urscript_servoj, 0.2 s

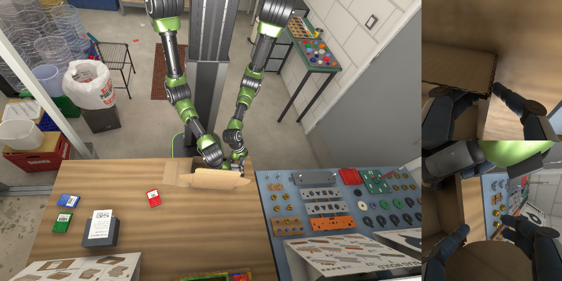R joints -23 12 76 14 -75 -64, 532 108 923, 13 84 -53, -3 53 85, 48, tips 0 -43 148, 12 23 146, -12 23 147. L joints -26 -6 89 -38 -81 -58, 459 115 834, 31 -14 -94, 11 99 -11, 6, tips 0 8 145, 12 -15 144, -12 -15 145. Torso joints 767. Base. Camera 927 -197 1853, -54 17 -82, 13 98 12
servoj([-0.4014, 0.2092, 1.3291, 0.2418, -1.3107, -1.1231]) # right
rq_move(157) # right
set_thumb([0.000, -0.043, 0.148]) # right
set_index([0.012, 0.023, 0.146]) # right
set_middle([-0.012, 0.023, 0.147]) # right
servoj([-0.4474, -0.1047, 1.5512, -0.6639, -1.4185, -1.0068]) # left
rq_move(243) # left
set_thumb([0.000, 0.008, 0.145]) # left
set_index([0.012, -0.015, 0.144]) # left
set_middle([-0.012, -0.015, 0.145]) # left
set_torso([0.767])
set_base([0.000, 0.000, 0.0000])

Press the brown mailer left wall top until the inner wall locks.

servoj([-0.4010, 0.2078, 1.3263, 0.2412, -1.3112, -1.1259]) # right
rq_move(146) # right
set_thumb([0.000, -0.047, 0.148]) # right
servoj([-0.4459, -0.1041, 1.5511, -0.6630, -1.4182, -1.0058]) # left
rq_move(255) # left
set_thumb([0.000, 0.002, 0.142]) # left
set_middle([-0.012, -0.004, 0.140]) # left
set_base([0.000, 0.000, -0.0005])
